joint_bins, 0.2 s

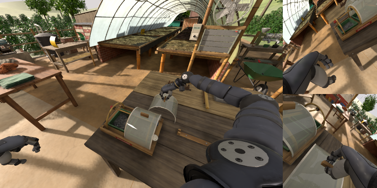R joints 52 80 -56 87 108 -57 -41, 517 -457 152, 0 1 -100, 77 63 0, 7, tips 15 34 124, 24 56 126, 6 56 125, -10 40 61, -21 40 55. L joints 60 78 -61 114 92 -56 -13, 480 300 182, 0 0 -100, -71 71 0, 28, tips 15 -25 124, 24 -68 125, 6 -69 125, -10 -41 66, -21 -39 59. Torso joints 763. Base. Head -28 38. Camera 126 -41 627, 69 -37 -62, -48 -88 0

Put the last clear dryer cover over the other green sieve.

136 132 132 139 119 123 150 0 128 128 128 128 128 128 128 128 128 128 128 126 128 128 127 128 128 128 128 128 128 128 74 128 128 128 128 128 128 128 128 128 128 128 128 128 128 128 128 128 128 128 128 128
